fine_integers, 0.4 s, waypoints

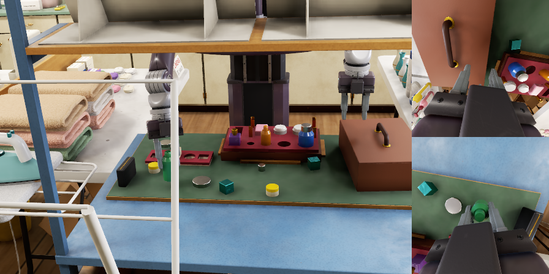R 656 -187 85, 30 11 -95, 35 -94 1, 37. L 466 321 158, 0 0 -100, -1 -100 0, 45. Base. Camera 1955 171 750, -90 -17 -40, -16 98 -6
65579,-18685,8545,-30025,-5460,-4863,3669,46639,32136,15803,31379,-85,-70,4486,0,0,0

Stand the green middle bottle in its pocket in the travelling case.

60375,-10864,11486,-29376,-7611,-4509,2683,46637,32177,15795,31376,-88,-39,4486,-16,-3,0
